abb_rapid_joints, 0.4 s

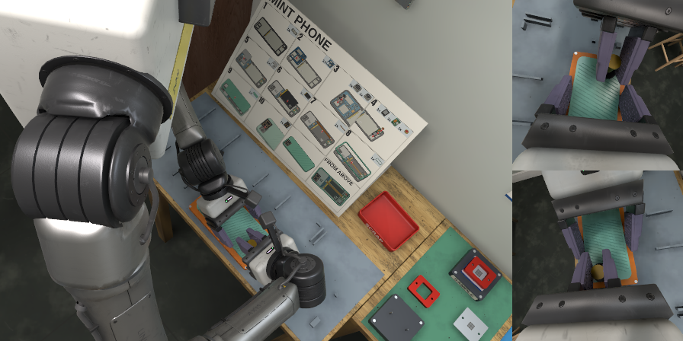R joints 12 34 -55 93 -99 82 -105, 238 -129 50, -60 49 -64, 63 77 0, 18. L joints -17 7 -55 96 148 37 29, 218 -96 34, 57 -46 -68, -63 -78 0, 76. Torso joints 540. Base. Camera 176 -403 1054, 5 40 -92, 98 13 11
T_ROB_R: MoveAbsJ [11.6,34.3,-54.9,92.7,-98.7,81.7,-105.5], vmax, fine, tool0;
T_ROB_R: g_MoveTo 18.2;
T_ROB_L: MoveAbsJ [-16.8,6.7,-55.4,96.1,148.5,37.3,29.5], vmax, fine, tool0;
T_ROB_L: g_MoveTo 76.3;
Set_torso [540.2];
Set_base [0.0,0.0,0.0];

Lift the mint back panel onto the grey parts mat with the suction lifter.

T_ROB_R: MoveAbsJ [11.8,34.4,-54.8,93.2,-98.4,82.0,-105.0], vmax, fine, tool0;
T_ROB_R: g_MoveTo 0.0;
T_ROB_L: MoveAbsJ [-16.6,6.7,-55.2,94.4,148.7,37.0,29.7], vmax, fine, tool0;
T_ROB_L: g_MoveTo 70.5;
